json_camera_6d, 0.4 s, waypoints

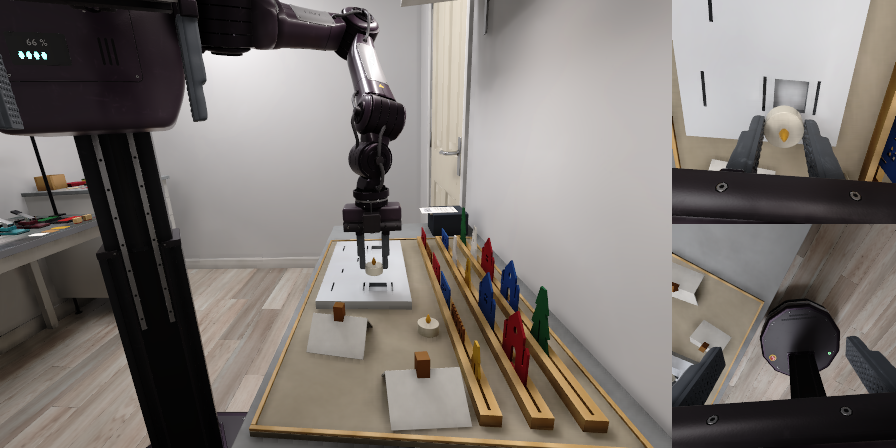R -168 -86 240, 7 96 27, -89 18 -41, 110. L 78 78 660, 7 96 28, 99 -3 -14, 34. Base. Camera 349, -7 -96 -27
{"right": {"position": [-0.168, -0.086, 0.240], "rotation": [0.445, 0.217, -0.869, -0.893, 0.178, -0.413], "gripper": 0.110}, "left": {"position": [0.078, 0.078, 0.660], "rotation": [0.126, -0.287, 0.950, 0.990, -0.031, -0.141], "gripper": 0.034}, "base": [0.000, 0.000, 0.000]}

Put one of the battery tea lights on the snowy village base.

{"right": {"position": [-0.168, -0.086, 0.239], "rotation": [0.445, 0.216, -0.869, -0.893, 0.179, -0.413], "gripper": 0.110}, "left": {"position": [0.087, 0.097, 0.677], "rotation": [0.128, -0.282, 0.951, 0.990, -0.029, -0.141], "gripper": 0.032}, "base": [0.000, 0.000, -0.001]}
